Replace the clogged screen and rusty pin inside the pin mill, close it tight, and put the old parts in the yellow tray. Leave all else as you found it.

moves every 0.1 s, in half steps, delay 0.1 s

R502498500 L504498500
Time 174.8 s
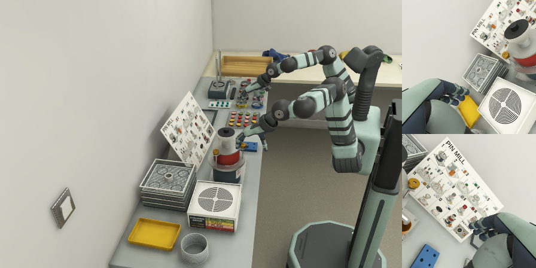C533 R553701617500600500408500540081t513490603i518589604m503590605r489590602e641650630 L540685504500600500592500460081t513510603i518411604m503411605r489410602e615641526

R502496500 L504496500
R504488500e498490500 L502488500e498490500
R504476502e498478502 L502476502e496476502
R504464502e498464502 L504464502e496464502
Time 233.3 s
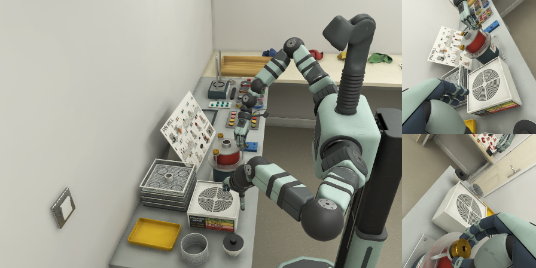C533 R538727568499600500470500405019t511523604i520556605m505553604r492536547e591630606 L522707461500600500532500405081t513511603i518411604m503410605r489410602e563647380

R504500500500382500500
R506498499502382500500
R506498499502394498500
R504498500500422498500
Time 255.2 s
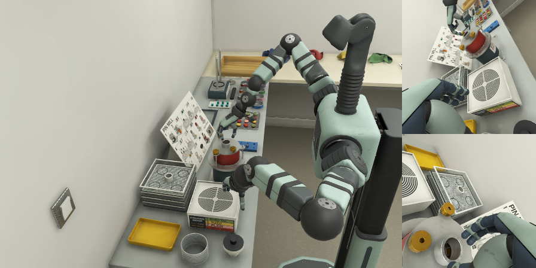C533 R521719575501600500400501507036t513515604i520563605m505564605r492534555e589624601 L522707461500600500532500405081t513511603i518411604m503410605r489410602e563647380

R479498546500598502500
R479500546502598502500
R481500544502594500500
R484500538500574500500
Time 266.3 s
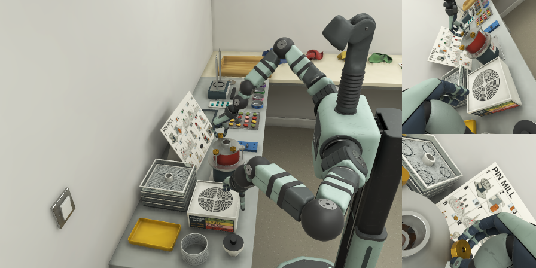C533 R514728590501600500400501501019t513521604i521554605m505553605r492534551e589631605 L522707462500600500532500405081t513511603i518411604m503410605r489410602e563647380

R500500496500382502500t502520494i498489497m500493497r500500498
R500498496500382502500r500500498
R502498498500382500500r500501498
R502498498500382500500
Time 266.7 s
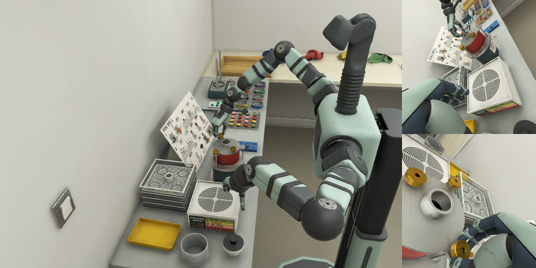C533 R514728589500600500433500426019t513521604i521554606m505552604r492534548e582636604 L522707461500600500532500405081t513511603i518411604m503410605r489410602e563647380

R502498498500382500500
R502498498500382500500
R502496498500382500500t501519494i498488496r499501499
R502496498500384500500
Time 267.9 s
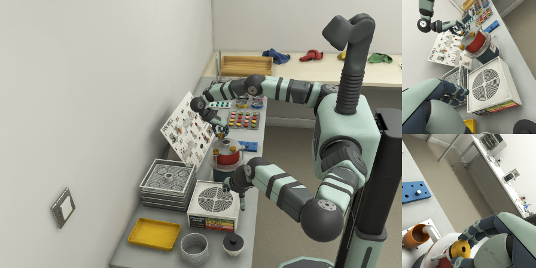C533 R515728589501600499598499517019t512523604i521555606m505554605r491536547e551656570 L522707461500600500532500405081t513511603i518411604m503410605r489410602e563647380

R502496500502478502500
Rt504518494i497487495m499491496
hold
hold
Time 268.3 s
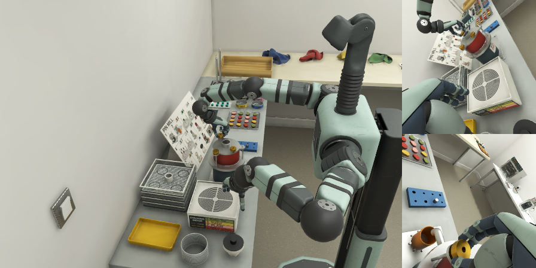C533 R515728589501600500594499533019t512523604i520554606m505553605r491536547e550657568 L522707461500600500532500405081t513511603i518411604m503410605r489410602e563647380

R502496500t502510497i499493498m500495498
R502496500500504502500t500501500i500499500m501500500
R502496500500506502500t501500500i501501500m501501500
R502498500500510502500t501500500
R502498498500516502500t501500500i500501500m500501500
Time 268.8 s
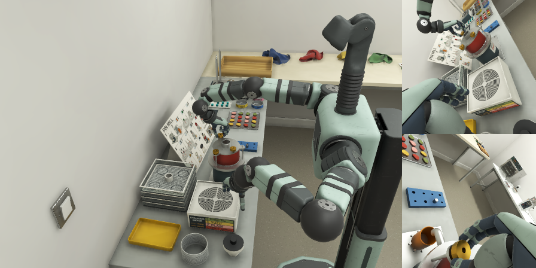C533 R515728589500600500595499531022t512521604i521556606m505555605r491536547e551656569 L522707461500600500532500405081t513511603i518411604m503410605r489410602e563647380

R504500498500530500500t500499500
R504500500500564500500t500496500i499504500m500504500
R504500500498598502500t500493500i499509499m500508499r500499504
R504500500498614502500t501495500i499507499m500507499
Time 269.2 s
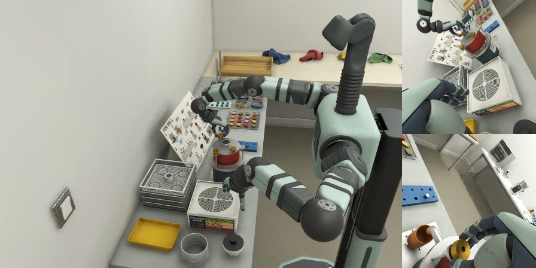C533 R514728589500600500600500498027t512519604i520559606m505558605r491536547e553655576 L522708461500600500532500405081t513511603i518411604m503410605r489410602e563647380

R502500500500616500500t501498500i500503500m500503500r500500505
R502498500500616500500r500499505
R502498500500616500500i500499500
R502498498500616500500r501499503
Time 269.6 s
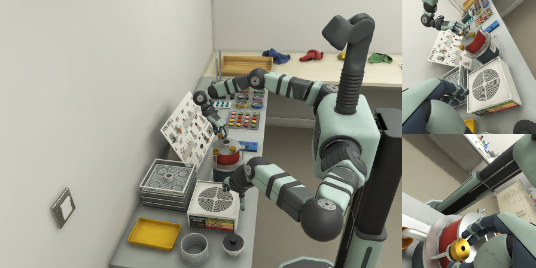C533 R514728589500600500564500424035t513515604i520564606m505563605r491534553e561651589 L522707461500600500532500405081t513511603i518411604m503410605r489410602e563647380

R502500498500616500500
R502500500500616502500
R502500502500616502500
R502498500500616500500
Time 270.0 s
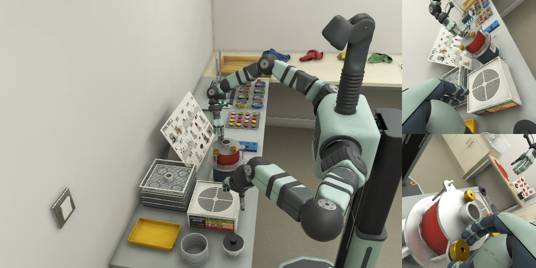C533 R514728589500600500475500403035t513515604i520563605m505563605r492534555e576640600 L522707461500600500532500405081t513511603i518411604m503410605r489410602e563647380

R502500500500616500500
R502500500502616500500e561474528
R502500500502616500500
R502498502502616500500
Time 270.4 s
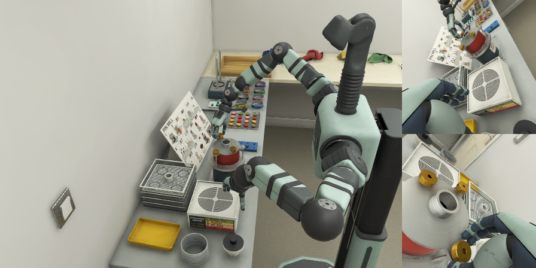C533 R514728589501600500416500445035t513515604i520563605m505563605r492534555e589633606 L522707461500600500532500405081t513511603i518411604m503410605r489410602e563647380

R500498502502616500500
R500498502502612500500e464478466
R500498502502606502500
R502498502502604502500
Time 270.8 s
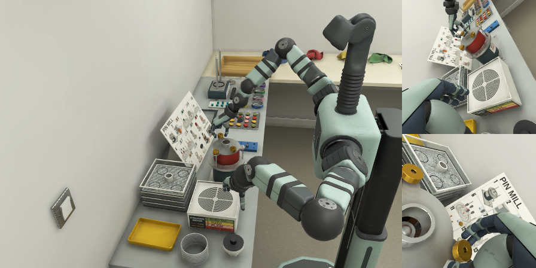C533 R514728590501600499403501523035t513515604i520563605m505563605r492534555e584628600 L522707461500600500532500405081t513511603i518411604m503410605r489410602e563647380

R502496502502604500500
R502496500502594500500
R504498500502574502500
R504500502500548502500
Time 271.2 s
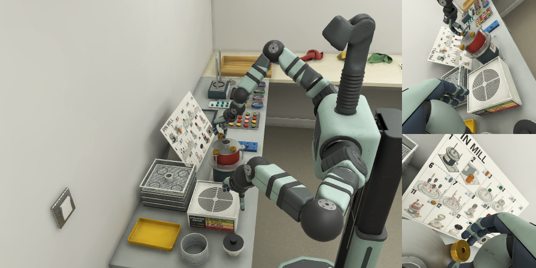C533 R514727589500600500444500583035t513515604i520563605m505563605r492534555e569627585 L522708461500600500532500405081t513511603i518411604m503410605r489410602e563647380

R504500502500524500500
hold
hold
hold
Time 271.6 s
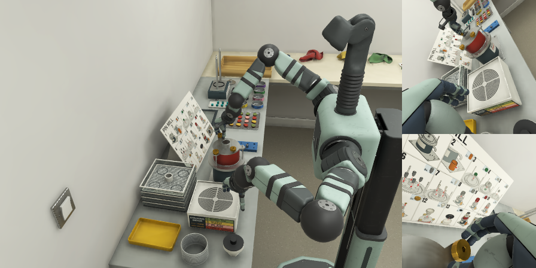C533 R514727589500600500453500588035t513515604i520563605m505563605r492534555e566628582 L522707461500600500532500405081t513511603i518411604m503410605r489410602e563647380

R500498502500498500500t500503500i500497500m500497500
Rt500505500i500495500m500495500
Ri500495500m500495500
R502500502500498500500t500504500i500495500m500495500
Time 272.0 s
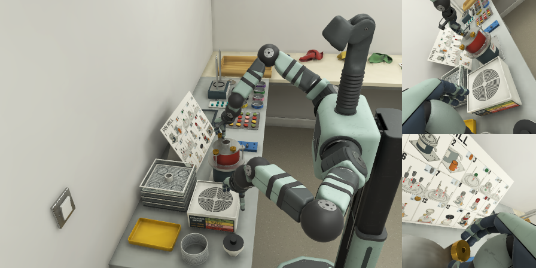C533 R514727590500600500452500588028t513519604i520560605m505559605r492534555e566628582 L522707461500600500532500405081t513511603i518411604m503410605r489410602e563647380

Rt500504500i500495500m500495500
R504500502500498500500t500499500i500495500m500495500
R504500500500498500500i500499500m500495500
R502500500500494500500t500507499i500497499m500497499
